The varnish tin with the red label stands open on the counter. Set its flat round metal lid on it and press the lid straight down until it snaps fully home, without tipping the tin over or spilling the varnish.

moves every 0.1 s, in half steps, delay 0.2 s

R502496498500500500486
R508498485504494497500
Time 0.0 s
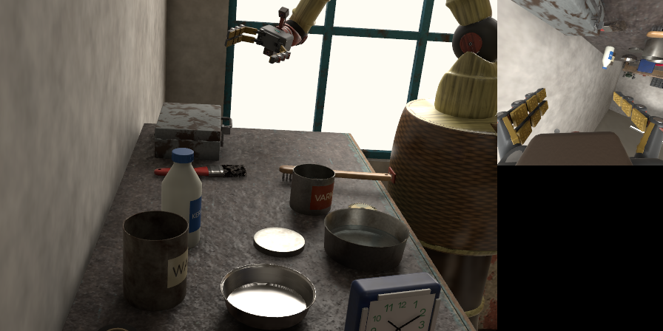C521 R508573658449507414584525452132e592483679

R512500462511486492500
R520502430520472487500
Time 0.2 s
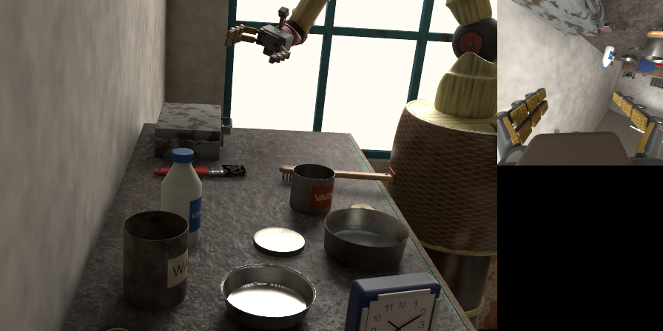C521 R508573657451508413585525454132e592482679

R529502400529460481500
R534504381535452480500
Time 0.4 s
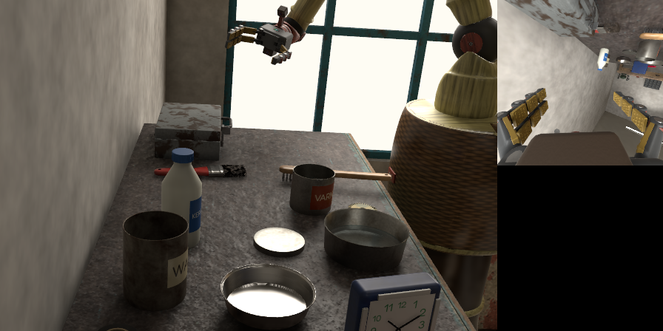C521 R509573653456513411588524460131e592481678

R537506375540450482500
R537506375545448487500
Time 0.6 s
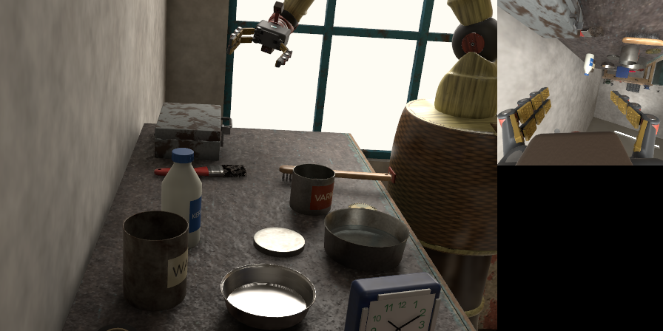C521 R512574642471526408595521477119e591478672

R538504377545448493500
R538504377546450497500
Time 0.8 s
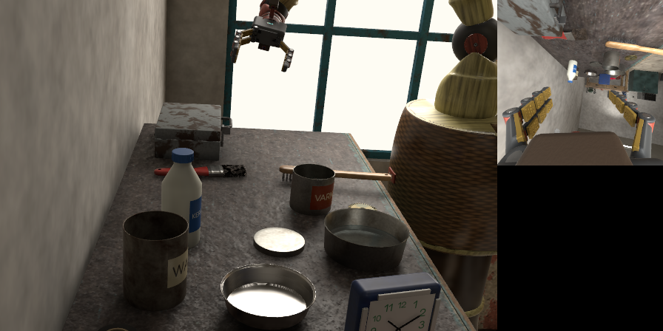C521 R516575628491541409599517497118e590474663

R538506377545450501500
R536504377543450505500
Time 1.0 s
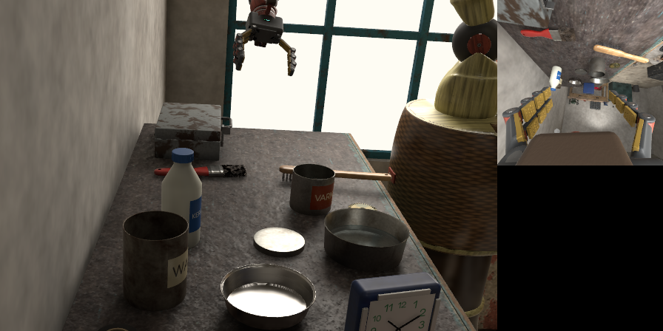C521 R520576616508555417597513519118e590470653

R536506379542452512500
R534506379539452518500
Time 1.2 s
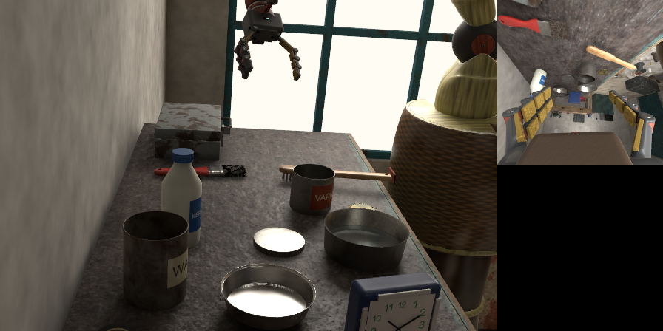C521 R524577599525571434590508543118e591466637

R532508380536450521500
R530512380534450523500
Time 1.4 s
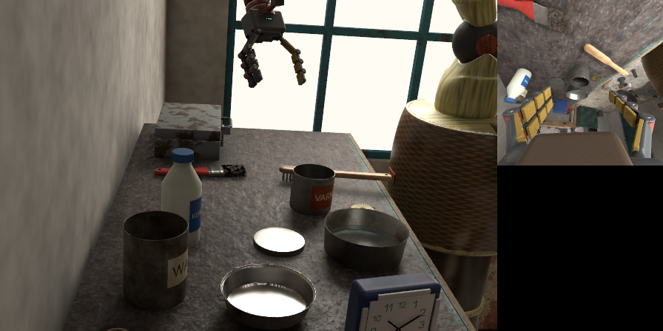C521 R527578589530579446583506555118e593464632

R528516382531452528500
R526518383525450533500
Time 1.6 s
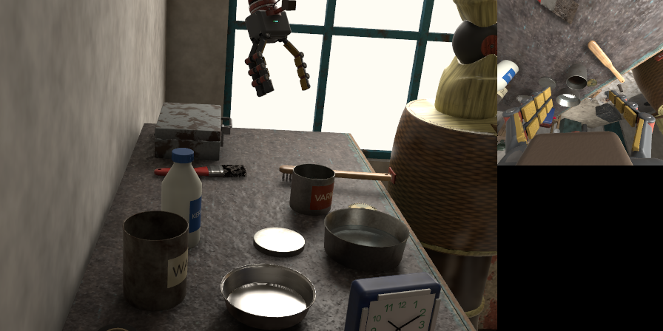C521 R530580573532589467568503574118e596463617

R524520383522450535500
R522526383518450536500
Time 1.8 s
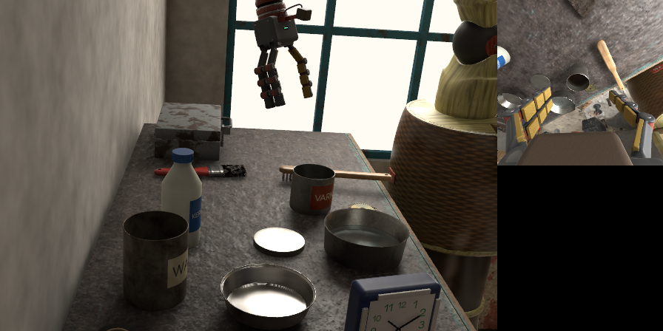C521 R532582563528594479557502582118e597463613

R520530384514448536500
R517540386508446537500
